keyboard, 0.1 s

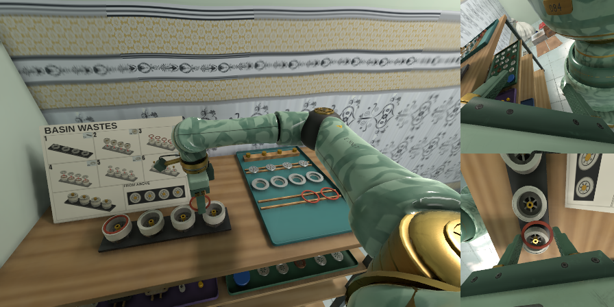R -88 409 383, 0 100 0, -30 0 95, 61. L -141 522 9, 84 45 30, -6 63 -78, 110. Base. Head -43 33. Camera 504, 0 54 84, 100 0 0

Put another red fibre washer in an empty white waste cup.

R> a22 s6 x5
